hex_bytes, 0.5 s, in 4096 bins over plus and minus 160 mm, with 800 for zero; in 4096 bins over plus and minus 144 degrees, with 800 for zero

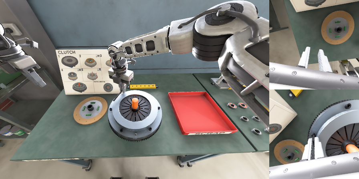R -65 350 351, 0 100 0, 89 0 -45, 5. L -419 258 298, 0 100 0, 94 0 -34, 24. Base. Head 0 45. Camera 490, 0 71 71, 100 0 0

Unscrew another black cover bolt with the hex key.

8208407FE7FE8024C4FF2800800800800800800C8D800800800800800
